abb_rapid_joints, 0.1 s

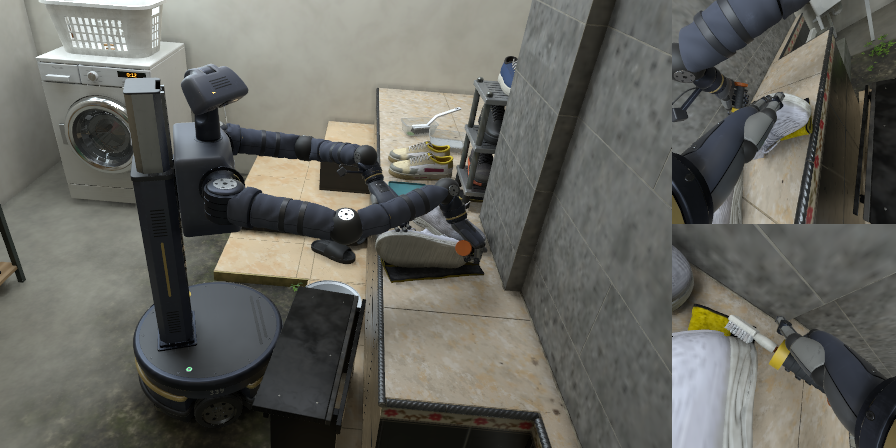R joints 87 34 -73 48 47 -86 43, 712 -416 736, -20 -13 -97, 80 -59 -9, 0, tips 66 96 78, 21 45 90, 5 40 85, -11 40 80, -29 45 71. L joints 79 0 -69 74 79 -59 -7, 540 -204 755, 5 -17 -98, -24 95 -18, 31, tips 55 -104 75, 26 -144 97, 7 -155 101, -18 -142 101, -40 -123 85. Torso joints 400. Base. Camera -10 -1408 1564, 27 81 -53, 96 -28 6
T_ROB_R: MoveAbsJ [86.9,33.7,-73.0,48.0,46.6,-85.7,42.9], vmax, fine, tool0;
T_ROB_R: g_MoveTo 0.0;
T_ROB_R: Set_thumb [65.7,96.0,77.9];
T_ROB_R: Set_index [21.2,45.3,89.8];
T_ROB_R: Set_middle [4.7,40.5,84.7];
T_ROB_R: Set_ring [-11.2,39.6,79.7];
T_ROB_R: Set_little [-28.8,44.7,71.3];
T_ROB_L: MoveAbsJ [79.5,-0.1,-69.5,73.5,78.5,-59.1,-7.3], vmax, fine, tool0;
T_ROB_L: g_MoveTo 30.6;
T_ROB_L: Set_thumb [55.0,-103.7,74.6];
T_ROB_L: Set_index [26.5,-144.0,96.6];
T_ROB_L: Set_middle [7.1,-154.7,100.7];
T_ROB_L: Set_ring [-17.5,-141.9,101.4];
T_ROB_L: Set_little [-39.8,-122.7,85.0];
Set_torso [399.7];
Set_base [0.0,0.0,0.0];

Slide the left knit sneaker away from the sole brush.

T_ROB_R: MoveAbsJ [84.9,40.5,-72.3,62.2,43.9,-85.2,50.3], vmax, fine, tool0;
T_ROB_R: Set_thumb [64.1,95.4,80.0];
T_ROB_R: Set_index [21.2,43.3,83.8];
T_ROB_R: Set_middle [4.7,40.5,77.7];
T_ROB_R: Set_ring [-11.2,39.6,74.2];
T_ROB_R: Set_little [-28.9,44.5,69.6];
T_ROB_L: MoveAbsJ [79.9,-1.0,-70.2,71.7,78.8,-60.6,-7.1], vmax, fine, tool0;
T_ROB_L: g_MoveTo 15.2;
T_ROB_L: Set_thumb [55.8,-103.8,74.7];
T_ROB_L: Set_index [26.5,-143.8,96.8];
T_ROB_L: Set_middle [2.9,-144.2,111.1];
T_ROB_L: Set_ring [-17.2,-144.9,97.3];
T_ROB_L: Set_little [-39.8,-122.7,84.9];
